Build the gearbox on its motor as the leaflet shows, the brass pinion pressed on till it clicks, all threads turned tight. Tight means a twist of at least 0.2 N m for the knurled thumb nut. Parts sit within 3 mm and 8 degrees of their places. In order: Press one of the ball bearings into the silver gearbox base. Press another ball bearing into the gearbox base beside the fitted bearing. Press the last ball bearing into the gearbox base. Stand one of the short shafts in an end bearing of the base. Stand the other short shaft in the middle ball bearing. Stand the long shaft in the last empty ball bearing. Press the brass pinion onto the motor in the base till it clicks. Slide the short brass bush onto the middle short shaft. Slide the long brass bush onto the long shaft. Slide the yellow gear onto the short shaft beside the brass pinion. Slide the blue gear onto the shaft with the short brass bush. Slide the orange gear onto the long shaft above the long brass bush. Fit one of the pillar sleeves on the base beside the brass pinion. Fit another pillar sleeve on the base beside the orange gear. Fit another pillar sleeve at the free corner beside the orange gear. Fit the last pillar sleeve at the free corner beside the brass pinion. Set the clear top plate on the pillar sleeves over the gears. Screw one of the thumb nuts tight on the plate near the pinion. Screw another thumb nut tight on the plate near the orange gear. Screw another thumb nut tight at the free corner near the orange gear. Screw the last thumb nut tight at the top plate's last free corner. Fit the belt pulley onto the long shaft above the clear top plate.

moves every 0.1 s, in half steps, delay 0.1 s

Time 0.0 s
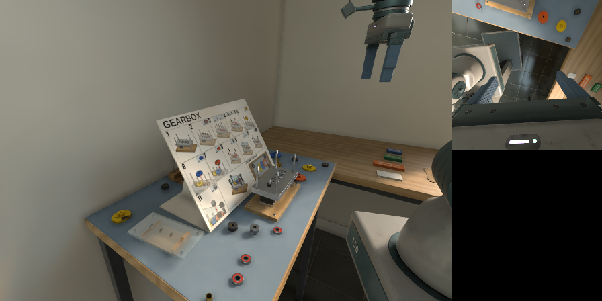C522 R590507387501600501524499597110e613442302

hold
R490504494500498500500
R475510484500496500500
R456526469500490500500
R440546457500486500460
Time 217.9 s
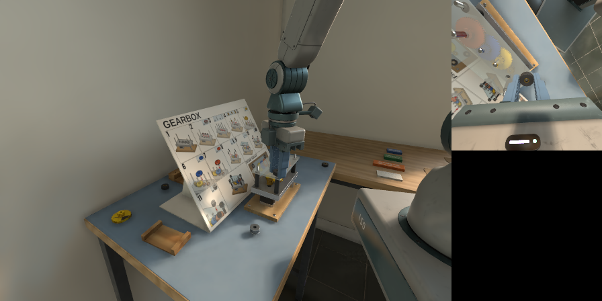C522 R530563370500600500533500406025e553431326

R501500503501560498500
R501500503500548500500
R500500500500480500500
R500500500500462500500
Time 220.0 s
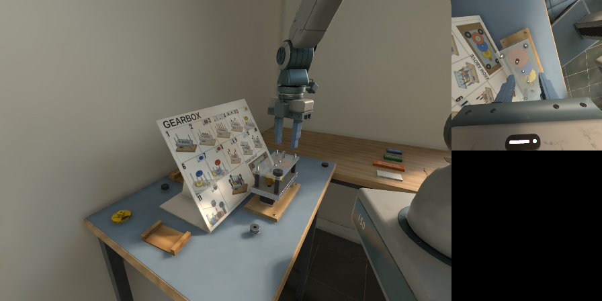C522 R541552394500600500567500426044e559430332

R546540598500444500500
R545538600502442501500
R546538598502442501500
R548538600502442501500
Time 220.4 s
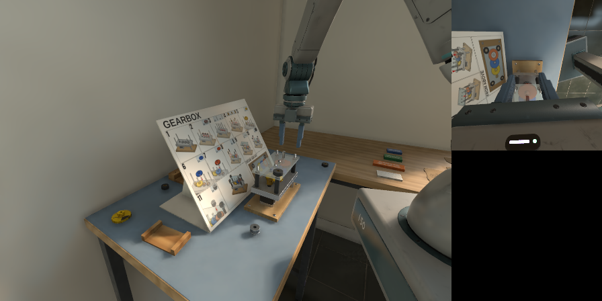C522 R551560414500600500591500458044e556438350

R546538598502444501500
R545538600502444501500
R544542597500444500500
R546546596501442498500
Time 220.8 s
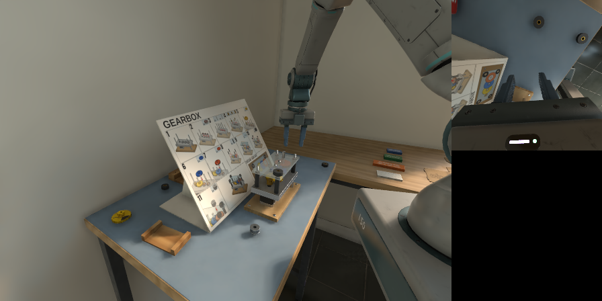C522 R560568435500600499600500496044e561448368

R543554589503444499500
R537562579502446501500
R526562559502456501500
R513550535502470501500
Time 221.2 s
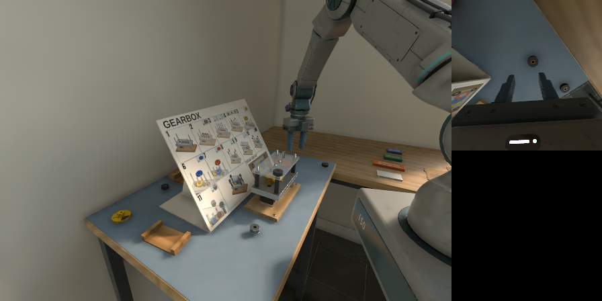C522 R569579452500600499594500534044e568462384

R506532513502484501500
R502518504500492500500
hold
hold
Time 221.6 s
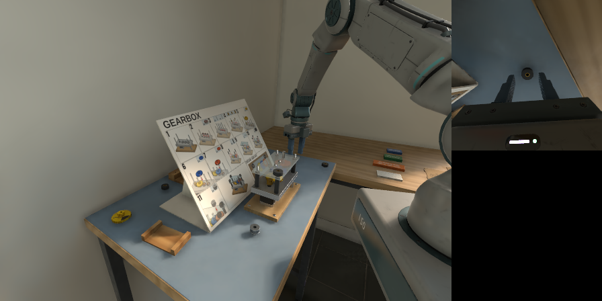C522 R570586455500600499590500545044e571469389

hold
hold
hold
R502510497
R505520496
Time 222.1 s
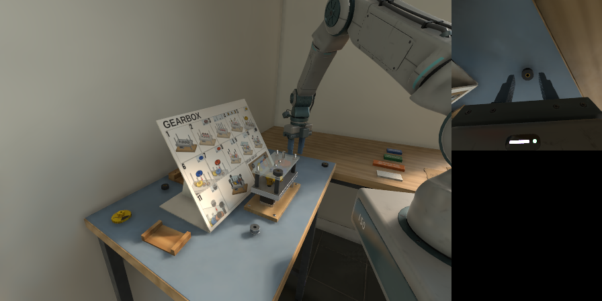C522 R570586455500600499590500545044e571469389

R505526496
R503526499
R500520500
R500512500
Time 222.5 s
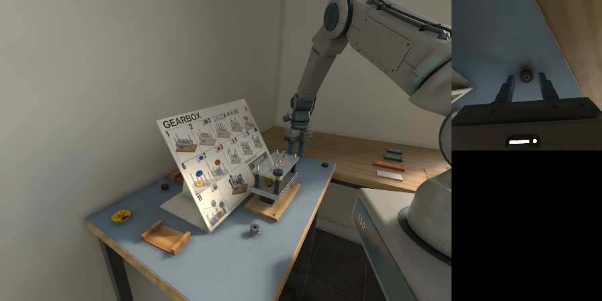C522 R571590455500600499590500544044e571471391

R500504500
R500502500503500499460
R500500500501500498460
R500500500500500500460
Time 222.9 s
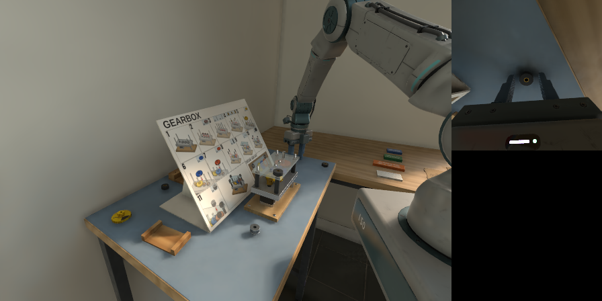C522 R571592455500600500590500544042e571472391

R500500500500500500490
R500496500500498500490
R498482496500488500490
R495464492500474500500
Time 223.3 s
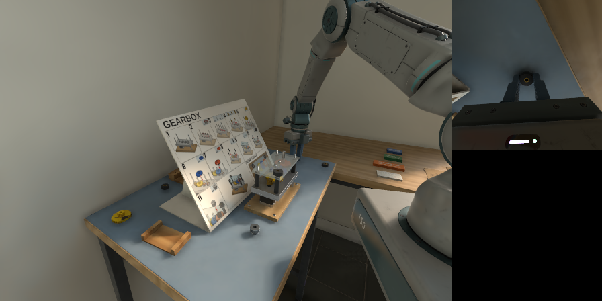C522 R571592455500600500589500545025e571472391

R489448481500448500500
R480440468500424500500
R471440456500408500500
R467444448499404502500
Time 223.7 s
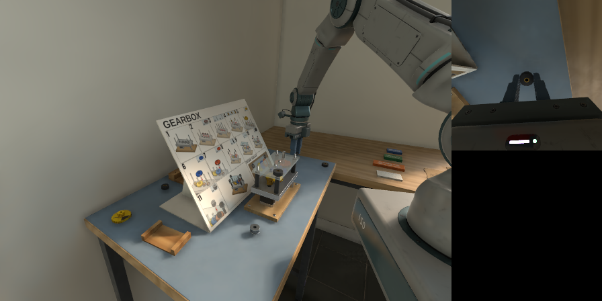C522 R568583451501600500569499572025e573464387

R463450443499404502500
R462454440500404500500
R462458437500402500500
R462460437500402500500
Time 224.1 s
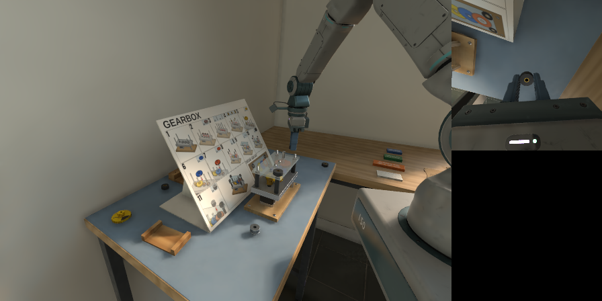C522 R561572440500600500509500600025e577453378

R462462437500404500500
R459460438500404500500
R459460438498404499500
R460462436497404501500
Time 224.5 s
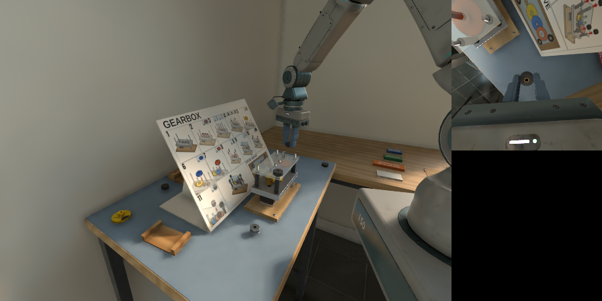C522 R553564427500600501443499582025e580444369

R460466436499404502500
R458468435499404502500
R458472435500406500500
R462482440500414500500
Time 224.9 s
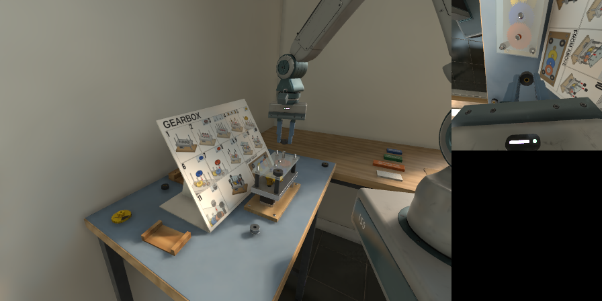C522 R545557414500600500404500528025e583438361

R473498457500438500500
R485512476499462502500
R492514490499482502500
R496508495500492500500
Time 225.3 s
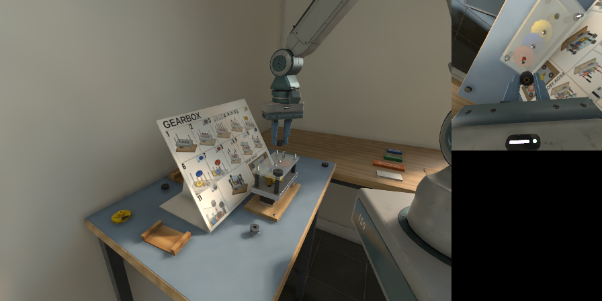C522 R539556405500600501402500482025e583436358

R499502497500498500500
hold
hold
hold
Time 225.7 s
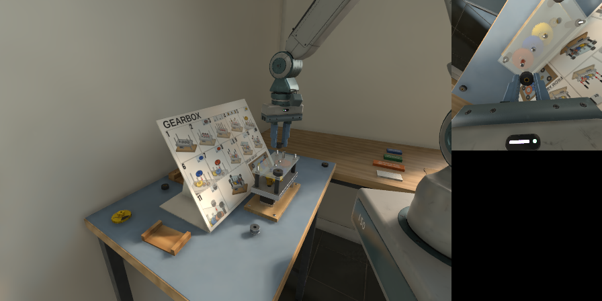C522 R539557404500600500402500478025e583437358

R498504511
R496508521
R497512519
R498510511
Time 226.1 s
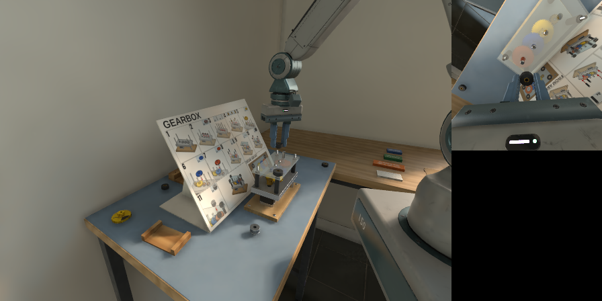C522 R538557406500600500402500479025e583438360

R501508503
R500508500
R500508500
R500508500
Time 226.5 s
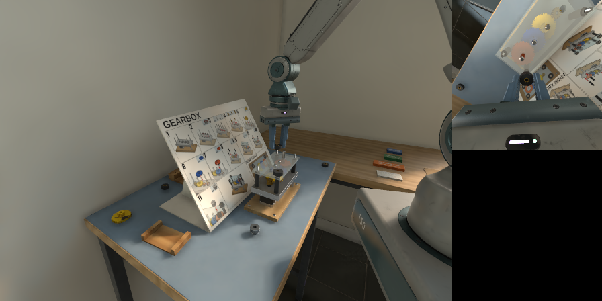C522 R538559408500600500402500479025e583439362

hold
hold
hold
R500502500
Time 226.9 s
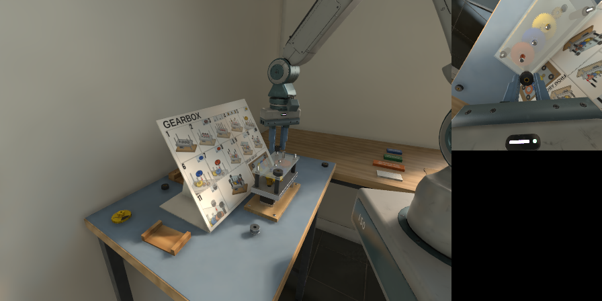C522 R538561407500600500402500479025e582440363

R500504500
R500506500
R500504500500504500500
R500502500500530500500
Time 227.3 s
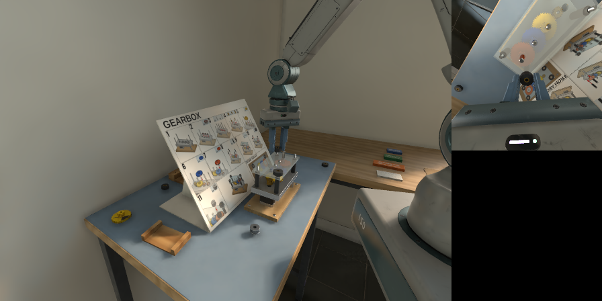C522 R538561407500600500402500479025e582440363

R500500500500564500500
R500500500500596500500
R499498502501614498500
R499498502501624498500
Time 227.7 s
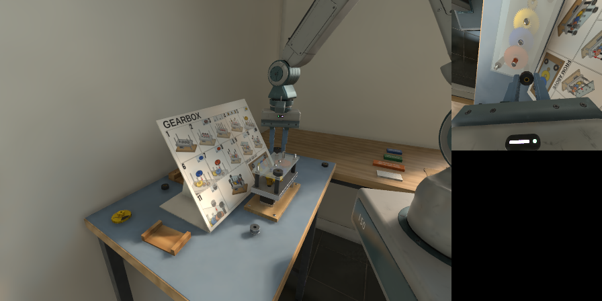C522 R538562407500600500404500528024e579439362

R497498501500628500500
R496498502500628500500
R496498502500628500500
R496498502500628500500
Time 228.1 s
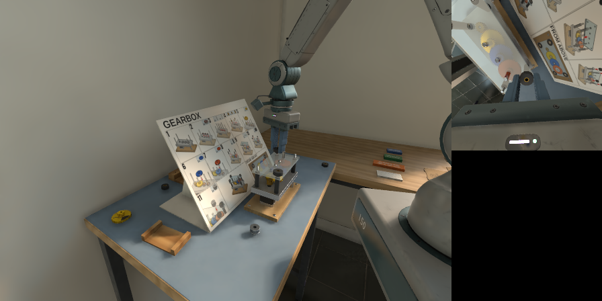C522 R539562407500600500462500592024e572438358

R495498504498628499500
R495498504498626499500
R496498507500626500500
R496498507502628501500
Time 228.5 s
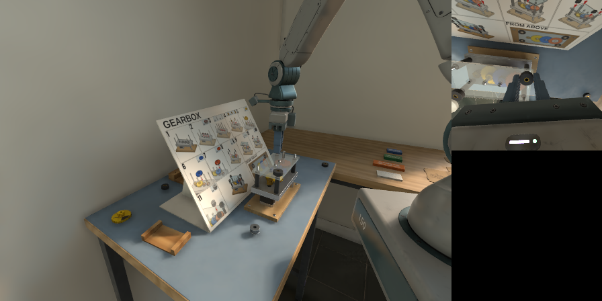C522 R539562407501600499548500588024e565438355

R496498507503628499500
R496498507501628498500
R497498508501628498500
R497498508502628501500
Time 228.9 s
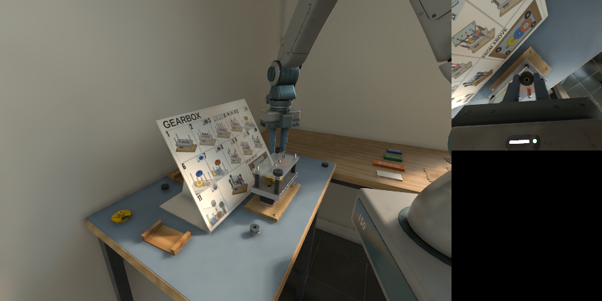C522 R538562407501600499599500517024e558438352

R498498506503628499500
R498498506503628499500
R498498506501626498500e471506486
R498498506501626498500
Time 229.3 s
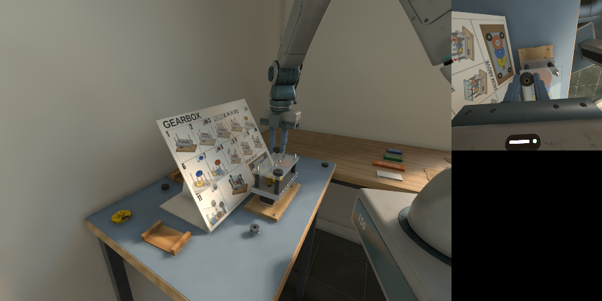C522 R538562407500600499575500434023e551439348

R498498506501628498500
R498498506501628498500
R498498506501624498500
R498498506501610498500
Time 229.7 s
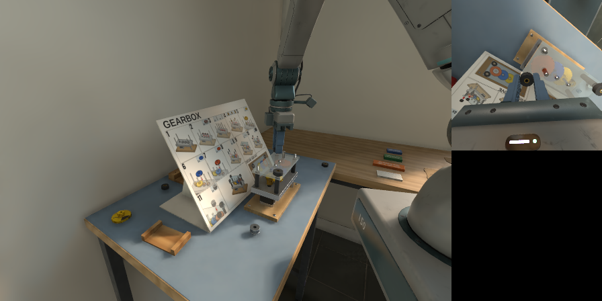C522 R538562407499600500495500400023e545441345

R498498506501588498500
R498496506500552500500
hold
hold
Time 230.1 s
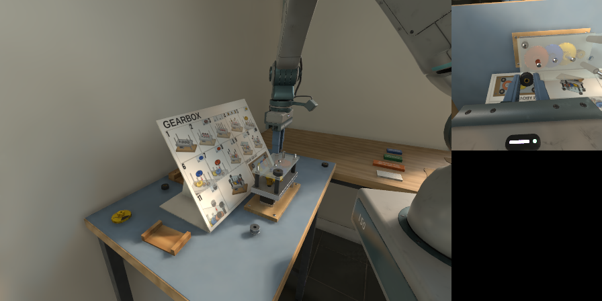C522 R538562407500600500446500416023e539444343

hold
R500500500500500500500
hold
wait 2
R500500500500500500500
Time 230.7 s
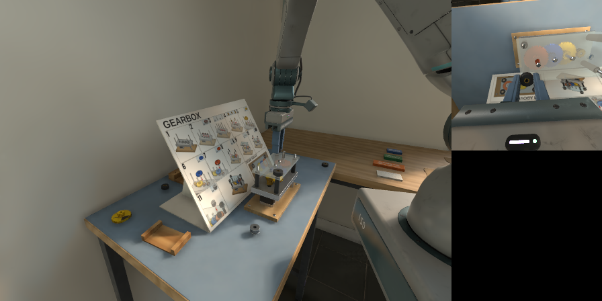C522 R538562407500600500445500416023e538443342

hold
hold
hold
R500500500500500500510
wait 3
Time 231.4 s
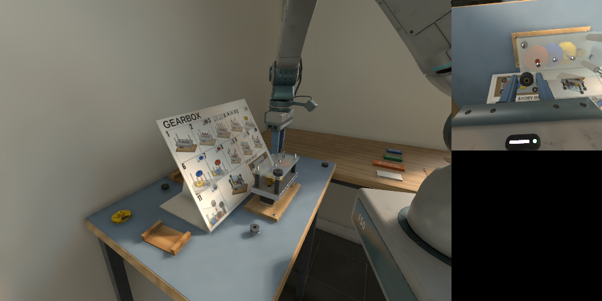C522 R538562407500600500445500416033e538443342

R500500500500488500500
R499498502500444500500
R498496506500400500500
R500498504500378500500
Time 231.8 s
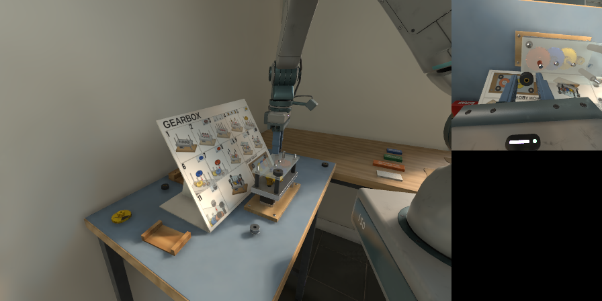C522 R538562407500600500468500405033e540443343

R501500503500374500500
R500500500500372500500
R500498500499372502500
R500498500499372502500
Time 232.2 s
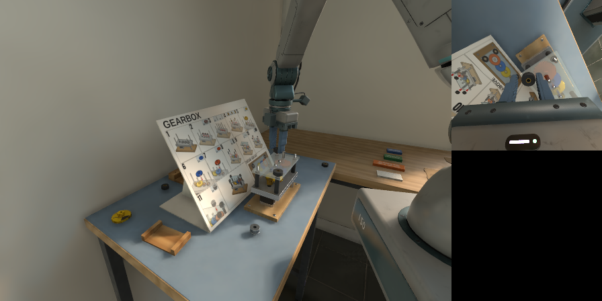C522 R538562408500600500553500415033e548440347

R500500500500374500500
R500500500502374501500
R501500498499372502500
R501500498499372502500
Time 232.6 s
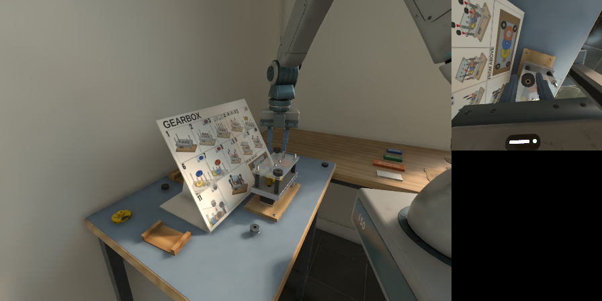C522 R538562408500600500599500489033e555438350

R500500500500374500500
R500500500500374500500
R500500500500372500500
R500500500500372500500
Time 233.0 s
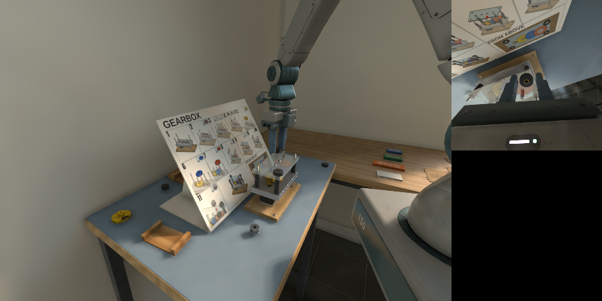C522 R538562408501600500571500570033e562438353

R500500500501372503500
R500500500499374502500
R500500500500374500500
R500500500500374500500
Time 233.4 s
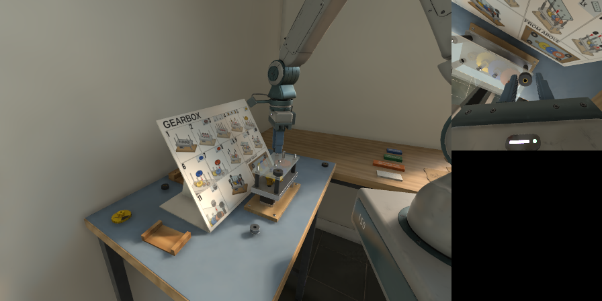C522 R538562408500600500489500599033e568438356

R501500498502372501500
R501500498499374502500
R500500500499386502467
R499500502500428500500
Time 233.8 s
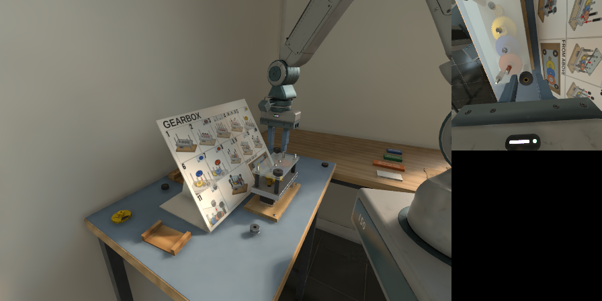C522 R538562407500600500416500554031e575438360

hold
hold
R499500502502512501500
R499500502500554500500
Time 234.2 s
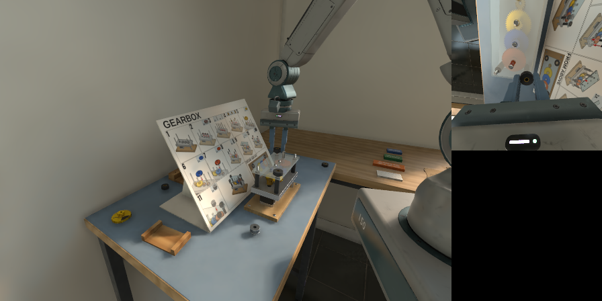C522 R538562407500600500406500535023e577439361

R499500502500600500500
R498500503500624500500
R496500502501630498500
R496500502501630498500
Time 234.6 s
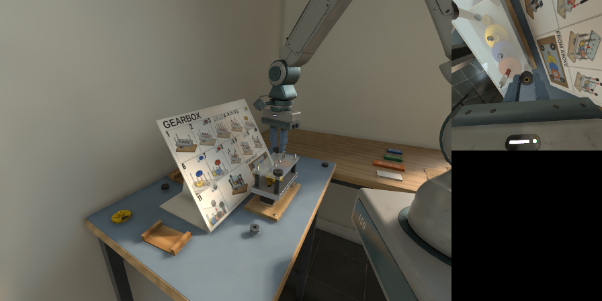C522 R539562407500600500448500585023e573438359

R495500504501630498500
R497500505500630500500
R497500505500630500500
R497500505500632500500
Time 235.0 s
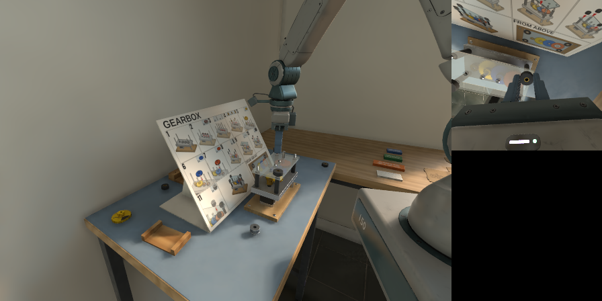C522 R539562407500600500534500594023e566437355

R496500507500632500500
R496500507500630500500
R496500507501630498500e472504489
R497500508501630498500e472504489
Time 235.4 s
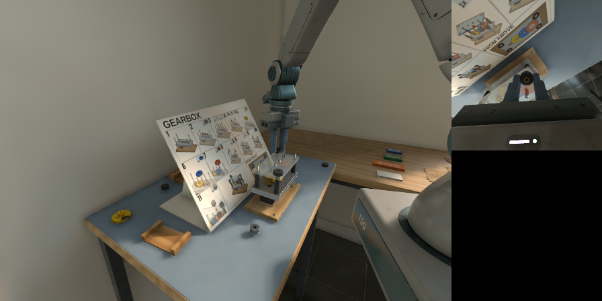C522 R539562407500600499595500532023e560438352

R497500508503630499500
R497500508503630499500
R499500509501632498500
R499500509501632498500
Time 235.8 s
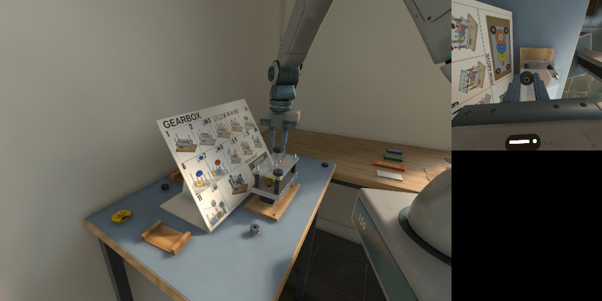C522 R538562407500600499584500446023e554439349

R500500507501630498500
R500500507501630498500
R500500507501630498500
R500500507499630497500
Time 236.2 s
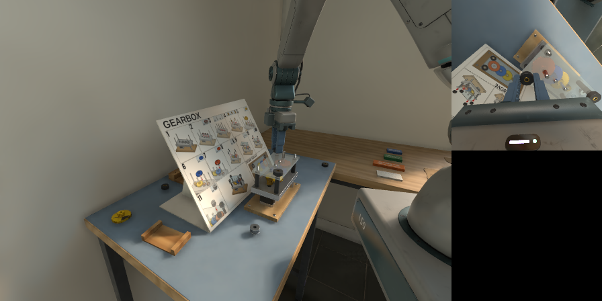C522 R538562407499600499510499401023e546441346

R501500506499618497500
R501500506501576498500
hold
hold
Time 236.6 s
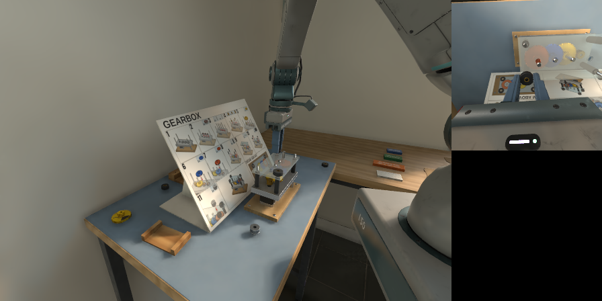C522 R538562407499600500447499415023e539443343

R500500500500500500500
hold
hold
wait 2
R502500501500500500510
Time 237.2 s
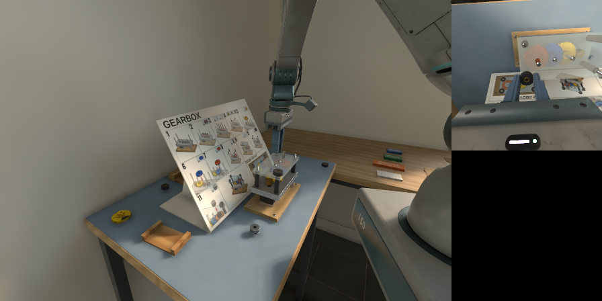C522 R538562407499600500447499415023e539443343

hold
hold
hold
R499500502501480498500
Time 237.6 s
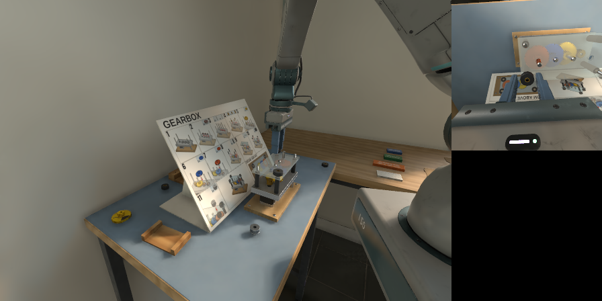C522 R538562407499600500447499415033e539443343

R499500502501434498500
R501500503500394500500
R501498503502376501500
R500498500502374501500
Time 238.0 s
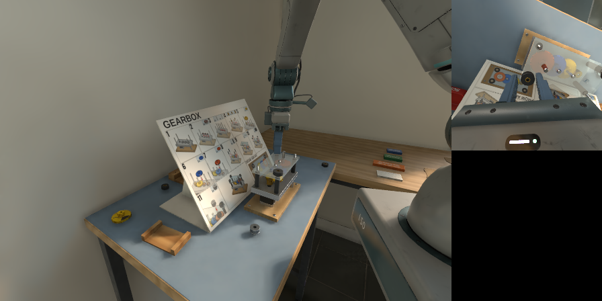C522 R538562407500600500496500400033e542442344

R498500499500374500500
R500500500500372500500
R502500501499372502500
R501500498499372502500
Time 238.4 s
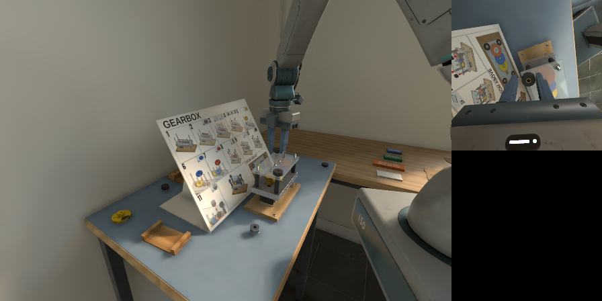C522 R538562408500600500575500434033e550439348

R500500500500374500500
R500500500500374500500
R500500500500374500500
R500500500500372500500
